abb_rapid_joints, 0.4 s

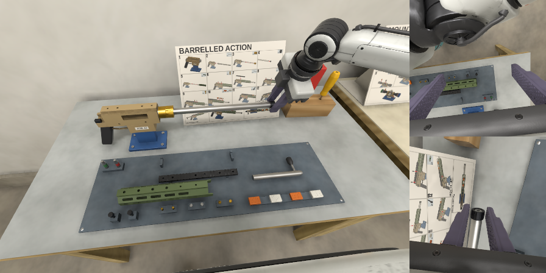R joints 93 52 -96 94 77 -71 -45, 581 -290 952, 35 0 -94, -94 0 -35, 31. L joints 22 125 37 131 -23 103 -125, 166 257 1210, 0 0 -100, 0 100 0, 128. Torso joints 379. Base. Head -6 51. Camera 146 -8 1342, 63 -7 -78, -10 -99 0
T_ROB_R: MoveAbsJ [92.9,52.5,-95.6,94.5,77.3,-71.5,-45.4], vmax, fine, tool0;
T_ROB_R: g_MoveTo 31.5;
T_ROB_L: MoveAbsJ [22.5,125.2,36.7,130.9,-22.8,102.8,-125.2], vmax, fine, tool0;
T_ROB_L: g_MoveTo 128.0;
Set_torso [378.7];
Set_base [0.0,0.0,0.0];
Set_head [-5.9,50.9];

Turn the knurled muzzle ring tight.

T_ROB_R: MoveAbsJ [87.4,49.3,-99.5,88.8,74.4,-63.5,-45.4], vmax, fine, tool0;
T_ROB_L: MoveAbsJ [22.3,125.4,36.8,130.8,-22.7,102.7,-125.3], vmax, fine, tool0;
